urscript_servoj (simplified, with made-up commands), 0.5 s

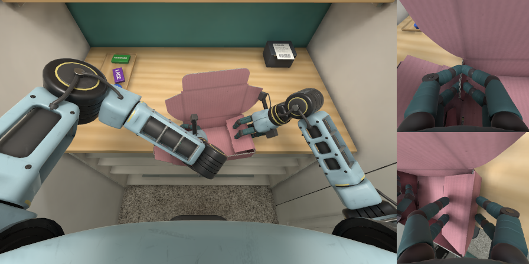R joints 8 33 -14 117 -124 90 -71, 431 -163 57, 16 45 -88, 25 -88 -40, 46, tips 18 -31 131, 19 31 131, -19 31 131, -19 -34 131. L joints 84 3 -123 108 -142 102 39, 431 45 54, 73 33 -60, 28 -94 -18, 0, tips 19 3 129, 19 -7 130, -19 -7 131, -19 6 130. Torso joints 761. Base. Head 0 60. Camera 119 -2 584, 51 0 -86, 0 -100 0
right: servoj([0.1332, 0.5826, -0.2529, 2.0366, -2.1692, 1.5664, -1.2439])
right: rq_move(150)
right: set_thumb([0.018, -0.031, 0.131])
right: set_index([0.019, 0.031, 0.131])
right: set_middle([-0.019, 0.031, 0.131])
right: set_ring([-0.019, -0.034, 0.131])
left: servoj([1.4684, 0.0442, -2.1534, 1.8835, -2.4800, 1.7771, 0.6790])
left: rq_move(255)
left: set_thumb([0.019, 0.003, 0.129])
left: set_index([0.019, -0.007, 0.130])
left: set_middle([-0.019, -0.007, 0.131])
left: set_ring([-0.019, 0.006, 0.130])
set_torso([0.761])
set_base([0.000, 0.000, 0.0000])
set_head([-0.0014, 1.0400])

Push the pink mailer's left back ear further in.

right: servoj([0.1504, 0.5652, -0.3180, 2.0713, -2.3101, 1.5975, -1.1733])
right: rq_move(149)
right: set_ring([-0.019, -0.030, 0.132])
left: servoj([1.4637, 0.0476, -2.1504, 1.8813, -2.4714, 1.7639, 0.6726])
left: set_thumb([0.019, -0.013, 0.120])
left: set_index([0.019, 0.019, 0.115])
left: set_middle([-0.019, 0.020, 0.113])
left: set_ring([-0.019, -0.018, 0.115])
